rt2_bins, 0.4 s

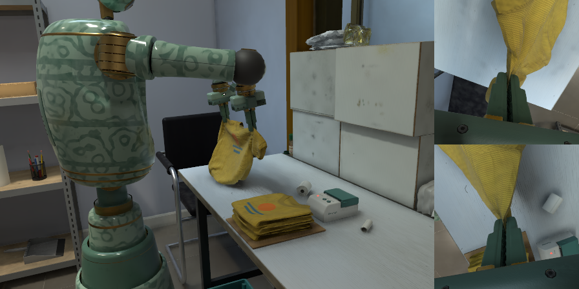R 487 -88 993, 15 1 -99, 98 -12 15, 2. L 493 162 988, 14 0 -99, -99 -7 -14, 3. Base. Camera -53 -1160 1228, 34 91 -24, 93 -37 -6

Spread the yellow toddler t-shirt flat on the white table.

0 134 135 191 126 119 138 255 132 135 191 128 120 121 254 128 128 128
